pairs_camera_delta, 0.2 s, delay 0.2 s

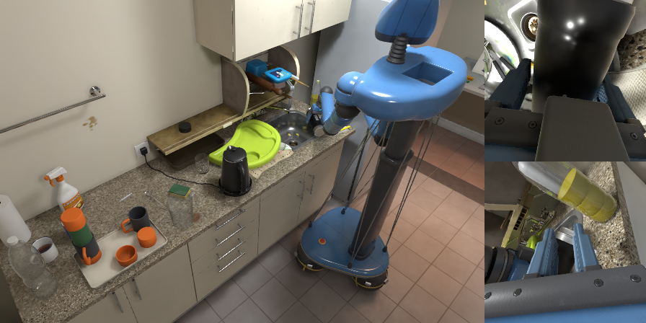R 597 -388 2305, -90 -13 41, 39 18 90, 24. L 474 -261 2276, -22 76 61, 97 10 22, 88. Base. Camera 2167, 0 -76 -65

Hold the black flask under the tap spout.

R: position x=+0 y=+0 z=+1 | L: position x=+0 y=+2 z=+1 rotation rx=-0.2 ry=-0.2 rz=+0.3 grip=-40 | base forward=+0 left=+0 turn_left=+0.0
